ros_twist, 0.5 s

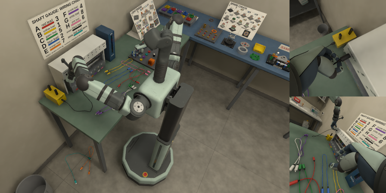R 392 -301 1102, 4 42 -91, 67 66 33, 14, tips 13 21 105, 13 58 105, 6 36 62, -8 34 55. L 658 143 1075, 50 -57 -65, 0 -75 66, 0, tips 14 -32 90, 17 -42 91, 5 -37 56, -8 -34 51. Base. Camera -221 718 2106, 27 -56 -79, -85 -53 8

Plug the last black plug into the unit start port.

right_twist: {linear: {x: -0.001, y: 0.000, z: 0.000}, angular: {x: 0.00, y: 0.00, z: 0.00}}
right_gripper: {position: 0.014}
right_thumb: {thumb_x: 0.000, thumb_y: 0.000, thumb_z: 0.000}
right_index: {index_x: 0.000, index_y: 0.000, index_z: 0.000}
right_middle: {middle_x: 0.000, middle_y: 0.000, middle_z: 0.000}
right_ring: {ring_x: 0.000, ring_y: 0.000, ring_z: 0.000}
left_twist: {linear: {x: 0.010, y: -0.002, z: 0.005}, angular: {x: 0.00, y: 0.00, z: 0.00}}
left_gripper: {position: 0.000}
left_thumb: {thumb_x: 0.000, thumb_y: -0.005, thumb_z: -0.002}
left_index: {index_x: 0.001, index_y: 0.003, index_z: -0.001}
left_middle: {middle_x: 0.000, middle_y: -0.002, middle_z: -0.007}
left_ring: {ring_x: 0.000, ring_y: -0.003, ring_z: -0.007}
cmd_vel: {linear: {x: -0.001, y: 0.000}, angular: {z: 0.001}}
